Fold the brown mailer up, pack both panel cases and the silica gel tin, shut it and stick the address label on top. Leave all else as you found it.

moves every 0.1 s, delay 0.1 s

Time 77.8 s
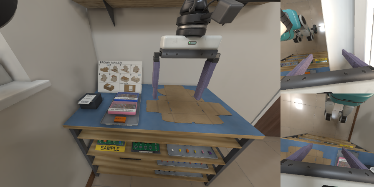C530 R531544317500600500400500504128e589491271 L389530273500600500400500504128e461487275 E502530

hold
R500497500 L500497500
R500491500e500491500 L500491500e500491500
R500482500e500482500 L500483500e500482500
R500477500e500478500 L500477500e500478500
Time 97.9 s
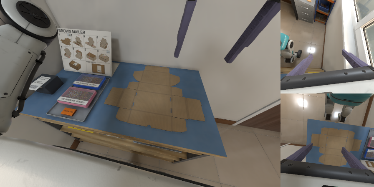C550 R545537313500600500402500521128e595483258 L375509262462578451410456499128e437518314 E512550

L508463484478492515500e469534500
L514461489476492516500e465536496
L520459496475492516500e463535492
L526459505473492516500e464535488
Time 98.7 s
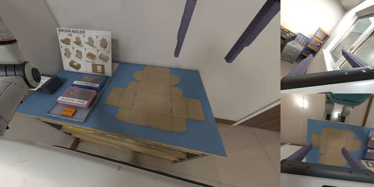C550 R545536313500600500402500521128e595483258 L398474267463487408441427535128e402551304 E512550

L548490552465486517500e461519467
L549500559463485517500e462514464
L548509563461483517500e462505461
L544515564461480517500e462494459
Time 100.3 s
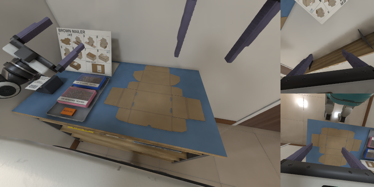C550 R545536313500600500402500521128e595484258 L427539355550479584423446533128e366517242 E512550

L464592475463488518500e510478476
L478580474465493507500e504494486
L494567480468496497500e497510496
L507555490470497490500e492522508
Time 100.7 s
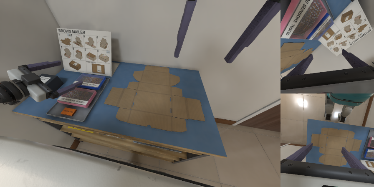C550 R545536313500600500402500521128e595484258 L414581344536540584426457552128e369510231 E512550

L518545500472498486500e489531518
L525535507474497484500e490536526
L529528511475495485500e493535533
L529522513476494488500e497532537
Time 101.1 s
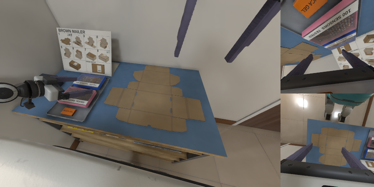C550 R545536313500600500402500521128e595483258 L423597346544560567419494558128e365521237 E512550

L529516513477494491500e501529540
L529512512478493493500e504525539
L527507512480492495500
L525504510481492497500
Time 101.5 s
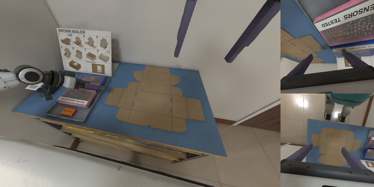C550 R545536313500600500402500521128e595483258 L436603351547574548415524546128e365534255 E512550

L523499509482491500500e513513540
L522497509483490502500e517507541
L520494508485490503500
L517492506487491504500
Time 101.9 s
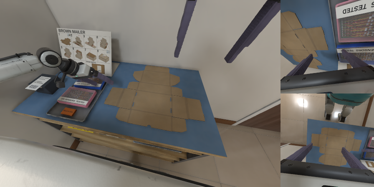C550 R545537313500600500402500521128e594483258 L447602356539586531408533522128e374541276 E512550

L515490505489491505500
L514489503490492506500
L514490501491495507500
L513491500492497507500
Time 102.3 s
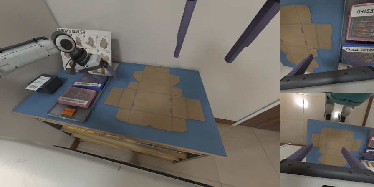C550 R545537313500600500402500521128e595483258 L453598357529593522404528508128e380541287 E512550

L511493498493499508500e520490522
L511495497495501508500
L510495496495503508500
L509497495495504507500
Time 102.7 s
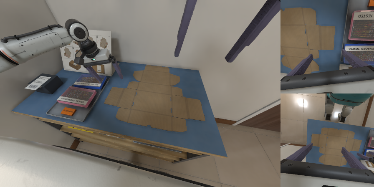C550 R545536313500600500402500521128e594483258 L459594356516598511401515505128e392537299 E512550

L508498495496505507500
L507499495496506507500e516492511
L506499496496505506500e515491510
L505499496497505505500e513493508
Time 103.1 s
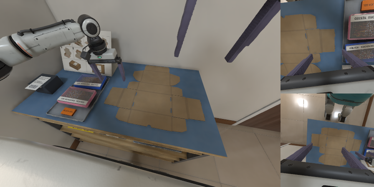C550 R545536313500600500402500521128e594484258 L462594354508600505401507512128e398535303 E512550

L504499496498505504500
L503498497498504503500
L503498498498503503500
L502500498499502502500
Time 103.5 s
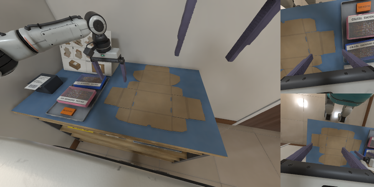C550 R545535313500600500402500521128e594483258 L463593353501600501402501519128e403532307 E512550

L501500499499501501500
hold
hold
R502503502500500500483 L501501500500500500483
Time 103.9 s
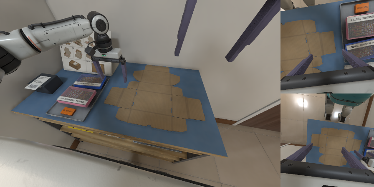C550 R545536313500600500402500521128e594483258 L464593352500600500402500520128e404532307 E512550

R509518509 L503504504
R516534516500500500466e512512508 L505507508500500500466
R519541520e512515510 L506508510
R519542521500500500463e511518510 L506508509501500500460
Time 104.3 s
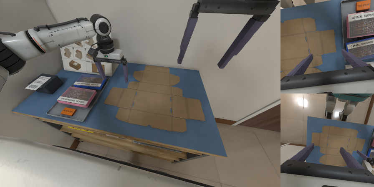C550 R551549319500600500402500521094e598489261 L465596355500600500402500520111e407533308 E512550

R519542520e509520510 L506508509501500500465
R519541520501500500483e508520510 L507507510500501500470
R520541521e507520510 L507507509
R520541521500499500483e505520510 L506507509500500500483
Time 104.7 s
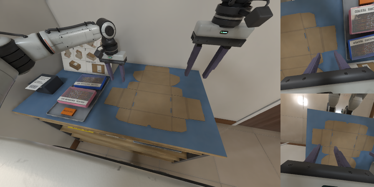C550 R559565327500600500402500521059e601496265 L468599359500600500402500520059e410534310 E512550

R519541520 L506507510
R519541520501500500483 L506508510501500500483
R519540520 L506508509
R519540520501500500484 L506507509500500500484
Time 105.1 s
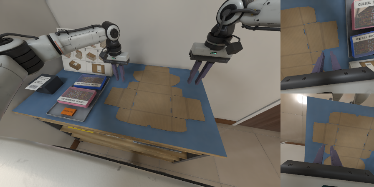C550 R568584336500600499402500520025e603506270 L471602363500600500402500520025e415535312 E512550

R519541520 L506508509
R517541520501500500493 L507510509500500500492
R513538518e492521512 L507514509
R509536515 L506519509501500500500
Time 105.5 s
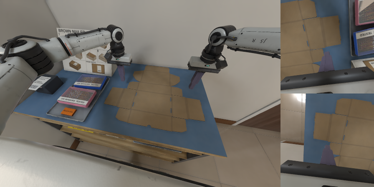C550 R576604346499600500402499520000e600520277 L474607368500600499402500520000e422538314 E512550

R504534513 L505525508
R500531511 L505526508
R499518506500500499500 L504517504
L501505501
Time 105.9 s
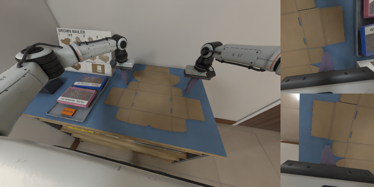C550 R577617350499600499402500520000e597527281 L476617370500600500402500520000e426542315 E512550

hold
hold
R499504501 L500504500
R498508501 L499508500
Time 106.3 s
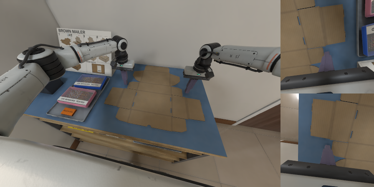C550 R577618351500600500402500520000e596528281 L476618371500600500402500520000e426543315 E512550

R498510500 L499509500
R498509500 L499508500
R499505500 L500505500
L500502500
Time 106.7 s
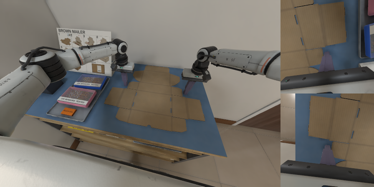C550 R576621351500600500402500520000e595530282 L476621371500600500402500520000e426545315 E512550

hold
hold
R500503500 L500504500
R500504500 L500505500
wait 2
R497503501 L503504499
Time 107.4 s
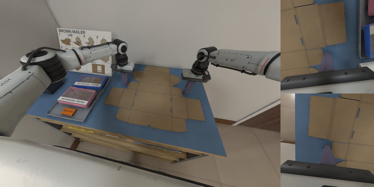C550 R576621351500600500402500520000e596531282 L476621371500600500402500520000e427545315 E512550

R494502501 L506503499
R491502502 L509503498
R491501502 L510502498
R494501502 L508502498
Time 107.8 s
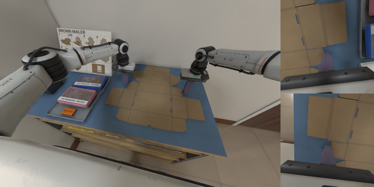C550 R574621351501600500402501520000e595530283 L477621371499600500402499520000e428545315 E512550

R496500501500499500500 L506501499500500500500
R496496501499499495500 L506497499501500505500e512493503
R496491501498500490500 L507492499502500510500
R494487502498500487500 L507488499503501512500
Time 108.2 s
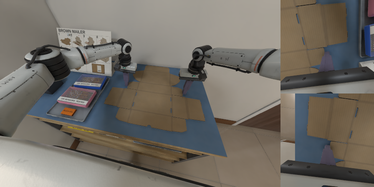C550 R574620351508600498402508520000e592530284 L478620370492600502402492519000e430544315 E512550

R492486502498500487500 L508486498503501512500
R489483502498500491500 L511482498502500509500
R486481503499500495500 L515480497501500505500
R481480504500499501500 L520480496500501499500
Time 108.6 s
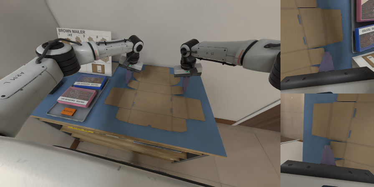C550 R573612352526596494406527520000e581527288 L479613370474596505405473518000e441540317 E512550

R481483504501499506500 L520483496499501494500
R498498500502499510500 L503498499498501490500
R518516496502500512500 L483515503497501488500
R521528496502500510500e531509490 L480528504497500490500e468512496
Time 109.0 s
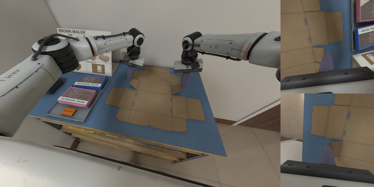C550 R571609352518598496404519519000e582523287 L481609370482598504404481520000e440537317 E512550

R512531498502500508500e519513494 L488531503499500492500
R501522500 L499522500
R493508502 L506508499
R491492502 L510492498
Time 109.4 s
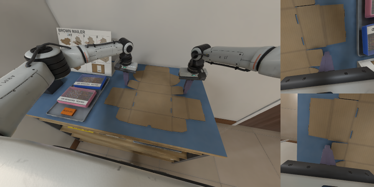C550 R574619351509600498402509520000e591528284 L478619370491600502402491520000e431542315 E512550

R490483502 L510483498
R484478503501500504500 L515479497499500496500
R480478504502500510500 L520479496498500490500
R477483504503500515500 L523483495497500485500
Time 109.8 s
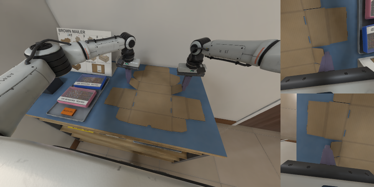C550 R568611352502600499402502520000e590525284 L484611369498600501402498520000e432540316 E512550

R476488505504500517500 L524488495496500483500
R474493506504500517500 L526493494496500483500
R471499506503500517500 L529499494497500483500
R467507506503500517500 L532507494497500483500e498514499
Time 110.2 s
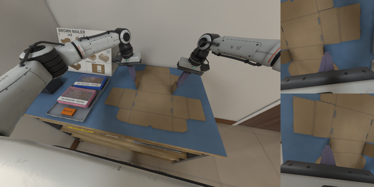C550 R558607354480598504404479519000e595526282 L494607367520598496404521519000e429542315 E512550

R467515507503500515500 L533516494497500485500e503516499
R473523506 L528524495498500492500
R481526504500500503500 L519526496
R490517502500500501500 L509517498
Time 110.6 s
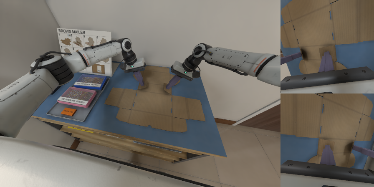C550 R544617357463593507409462518000e593537283 L508617364536593492409537518000e432550315 E512550

R499503500 L501503499
R512484497500500496500 L489483502501500503500
R524470495499500492500 L477470505502500507500
R531473494498500488500e502471497 L468473507503500512500
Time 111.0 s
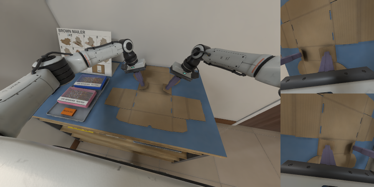C550 R549611356469595507407468518000e595532282 L503611365531595494407532519000e430547315 E512550

R536486492496500485500 L464486505502501515500
R539495485496500486500 L458495502502500513500e488485500
R541500477498500489500 L453499496502500510500
R541501471499500493500 L451501489502500508500
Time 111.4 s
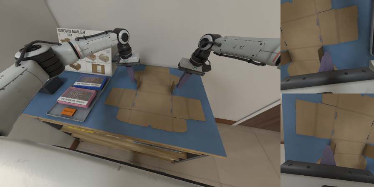C550 R566608349488599503403488519000e599523279 L485608366513599498403513520000e423541314 E512550

R540501468498500495500 L451502485501500506500
R539502467498500495500 L451502485500500506500
R538503467498500495500 L452503484500500505500
R535507467498500495500 L455507482500500505500e467497483
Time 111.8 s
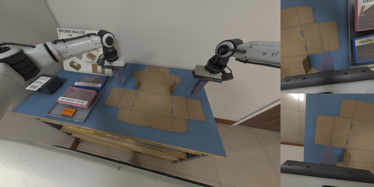C550 R581608337495600501402495520000e610520270 L466609360505600500402505520000e410540310 E512550

R531512466499500496500 L458512481500500504500
R526518466499500497500e525511471 L463518479
R521523467e522515473 L468523478500500501500
R512522480e511509486 L481522486
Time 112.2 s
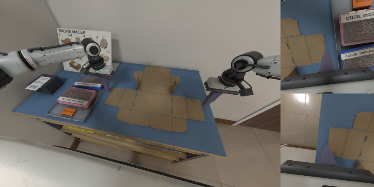C550 R595616320500600500402500520000e624523255 L446616350500600501402500520000e391541298 E512550

R504518493 L494519495
R500512499 L500512499
hold
hold
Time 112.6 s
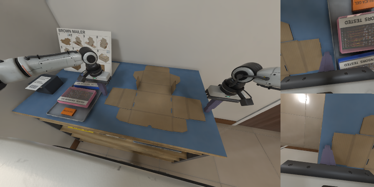C550 R596621318500600500402500520000e624525255 L445621348500600501402500520000e390543297 E512550

R498501501 L504502499
R495501502 L508502498
R494501502 L511502497
R494501502 L511502497
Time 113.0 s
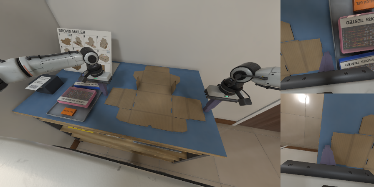C550 R595621318501600500402501520000e624525256 L446621348499600501402499520000e391543298 E512550

L508502498
R498500501500499499500 L505501499500500501500
R498494501499499493500 L504495499501500507500
R498487501497500486500 L505488499502500513500
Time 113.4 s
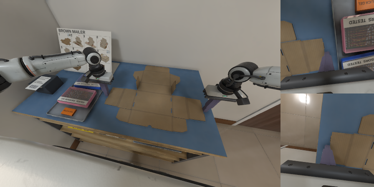C550 R594621319503600499402503519000e623524256 L448621347496600501402496519000e392543299 E512550

R495482501497500484500 L506483499503500515500e524488518
R492480501497500485500e480489520 L508480499503500514500
R488476502498500491500e486493513 L513476498502501509500
R483475504e492493506 L518474497
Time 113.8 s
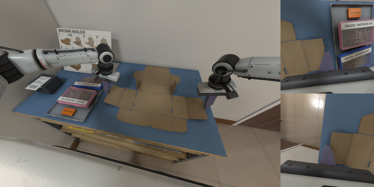C550 R593611319528596494406529519000e614518266 L449611347472596505406472518000e403538307 E512550

R477475505501500506500 L525474496499500494500
R475478505503500513500 L526478495498500487500
R495490497503499515500 L505490496497501485500
R516501487503499514500 L481501494497501486500
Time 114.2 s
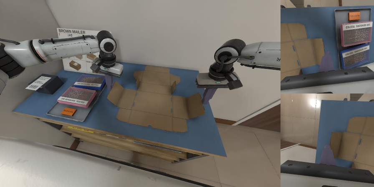C550 R587603319515599497403515519000e617517261 L455603345485599503403484519000e401535305 E512550

R510503472502500511500 L481503478498500489500
R493502462501500507500 L492502462499500493500
R483505463501500505500 L502505459499500495500
R478510468501500504500e509502483 L509511462499500496500
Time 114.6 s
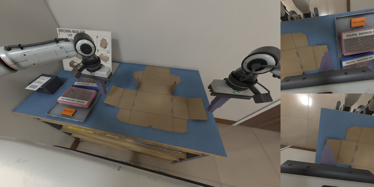C550 R587604307503600500402503519000e626519249 L450604334497600501402496520000e389537296 E512550

R473516475500500503500 L516516467499500497500
R469519482 L522520471
R465524489 L528524476e515507514
R465526493 L530526480
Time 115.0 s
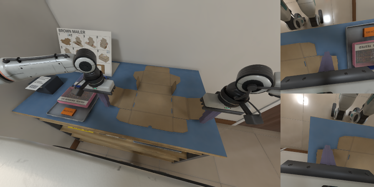C550 R574611297500600501402500519000e628521247 L459612320500600501402500520000e387540294 E512550

R477523496 L519523489
R492518499 L507518496
R499510500 L501510500
L500503500
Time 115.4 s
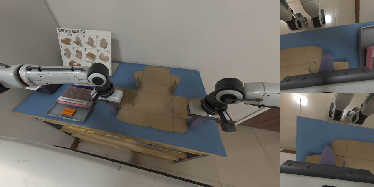C550 R566621296500600500402500519000e623524256 L465621315500600500402500520000e393544299 E512550

hold
hold
R497501500 L503502499
R495501500 L506502497
R493501501 L509502496
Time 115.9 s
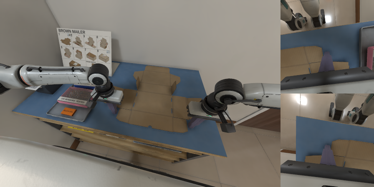C550 R565621296500600500402500519000e623525257 L466621315499600501402499519000e394544300 E512550

R494501501 L510502496
R496501500 L507502497
R497500500500500499500 L506501498499500499500
R497496500499500495500 L506498498500500504500
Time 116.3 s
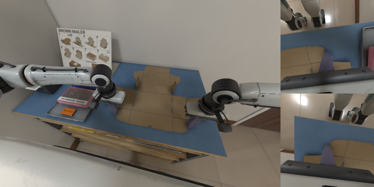C550 R564621296501600500402501519000e621524259 L467621315498600501402498519000e396545301 E512550

R496491501498500490500 L506493498502501510500
R494487502498500487500e472483527 L506488499503501512500
R492485502498500488500 L507485499502500512500
R490483502498500491500 L510482498502500509500
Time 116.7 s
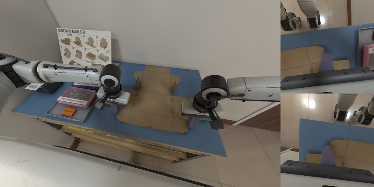C550 R564616296520598496404520519000e610518269 L468617314481598504404480519000e408543309 E512550

R487481503499499495500 L514480497501501505500
R481480504501499502500 L519479496500501498500e514488506
R481483504502500507500 L520482496499500493500
R499498501502500511500 L502498500498500489500
